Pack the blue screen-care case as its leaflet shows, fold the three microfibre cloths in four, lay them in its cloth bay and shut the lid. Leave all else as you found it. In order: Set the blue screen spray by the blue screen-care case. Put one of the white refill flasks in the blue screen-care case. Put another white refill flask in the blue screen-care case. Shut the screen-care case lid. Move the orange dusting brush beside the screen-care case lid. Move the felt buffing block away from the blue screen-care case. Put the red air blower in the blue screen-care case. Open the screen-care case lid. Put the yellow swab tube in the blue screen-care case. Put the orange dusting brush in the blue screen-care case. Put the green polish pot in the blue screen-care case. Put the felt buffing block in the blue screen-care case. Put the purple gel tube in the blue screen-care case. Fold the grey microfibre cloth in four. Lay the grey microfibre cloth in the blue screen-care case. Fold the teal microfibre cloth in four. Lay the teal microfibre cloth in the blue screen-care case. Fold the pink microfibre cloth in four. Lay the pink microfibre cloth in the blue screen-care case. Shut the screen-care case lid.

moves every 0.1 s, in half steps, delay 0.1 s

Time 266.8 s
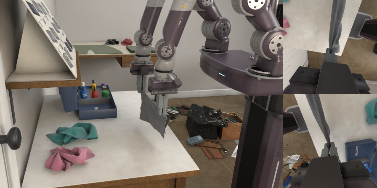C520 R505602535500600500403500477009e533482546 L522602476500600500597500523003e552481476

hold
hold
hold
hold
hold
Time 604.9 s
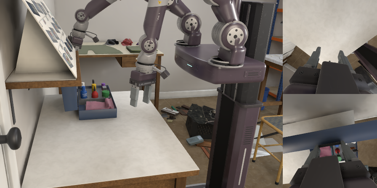C520 R419585585476597494477500597070e493494591 L503601495490600499569507572060e531477498

R531496506
R531498506501500496500
R533498506
R533500506
R535500507500500498500
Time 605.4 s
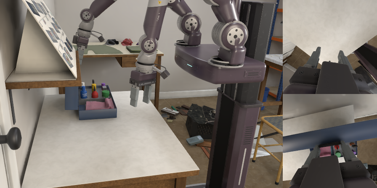C520 R426585587478597495477500597070e497489592 L503601495490600499569507572060e531478498

R537502507501500496500
R537502507
R537504507
R537506507501500496500
R537508509
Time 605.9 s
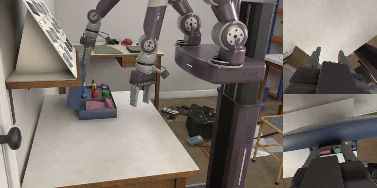C520 R435586589479598495477500597070e501485593 L503601495490600499569507572060e531478498

R537510509
R537512509501500496500
R539514509
R537514507
R537516507500500498500
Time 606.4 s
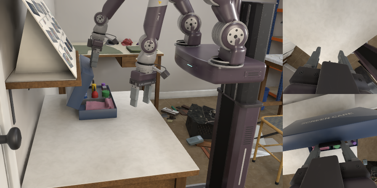C520 R444589591481598495477500597070e504483594 L503601495490600499569507572060e531478498

R535518507501500496500
R535520507
R533522506501500496500
R533524508
R531524508501500496500
